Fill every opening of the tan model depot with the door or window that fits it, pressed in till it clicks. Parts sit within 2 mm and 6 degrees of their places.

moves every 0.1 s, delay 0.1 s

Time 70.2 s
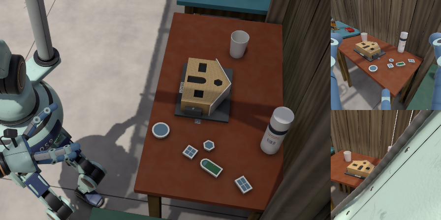C555 R439709374586507550543542420142t500418647i571541647m429541647e393633391

hold
B500501500
B501504501
B502509502
B503514502
B504518502
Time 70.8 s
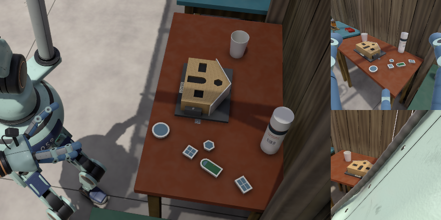C555 R441709376586507550543542420142t500418647i571541647m429541647e396633394

B505522503
B506526504
B506529505
B507531505
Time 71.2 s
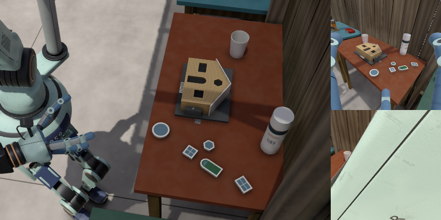C555 R449709384586507551544542421142t500418647i571541647m429541647e404633402

B507533505
B508535505
B508536506
B508537506
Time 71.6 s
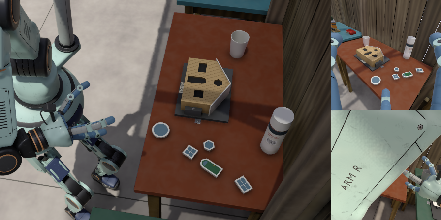C555 R461709396585507552545542421142t500418647i571541647m429541647e416633413

B508537506
B508537506
B508536505
B508535505
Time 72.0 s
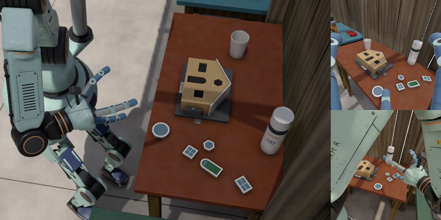C555 R473709409584507554547542422142t500418647i571541647m429541647e428633425

B507532505
B506530505
B506526504
B505523504
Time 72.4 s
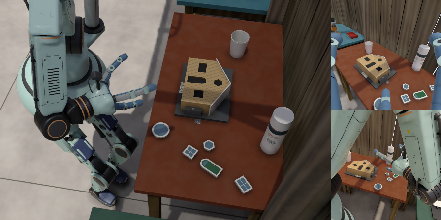C555 R484709420583507555548542423142t500418647i571541647m429541647e438633435

B504520503
B504515502
B503511502
B501507501
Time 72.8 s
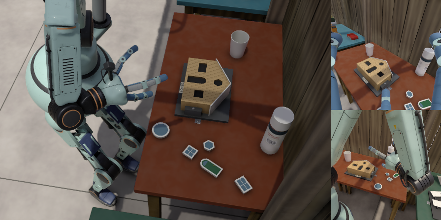C555 R490709426583507556548542423142t500418647i571541647m429541647e443633440

hold
hold
hold
hold
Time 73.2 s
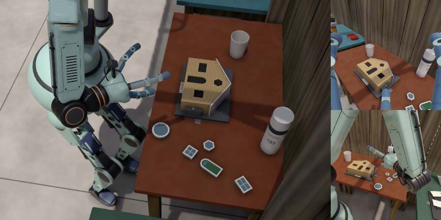C555 R490709427583507556549542423142t500418647i571541647m429541647e444633441

hold
hold
hold
Rt500501500i499500500m501500500
R502501499499499501500t500512500i490494500m510494500
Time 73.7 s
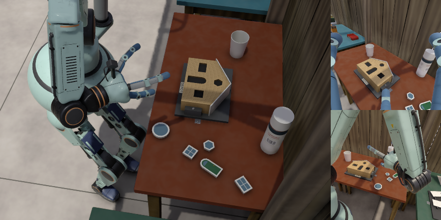C555 R491709427583507556549542423142t500418647i571541647m429541647e444633441

R504502497499498501500
R507504494498496502500t500511499i491495499m509495499
R510506491496495504500t500507499i491495499m509495499
R515509489494493505500t500506500i490495500m510495500
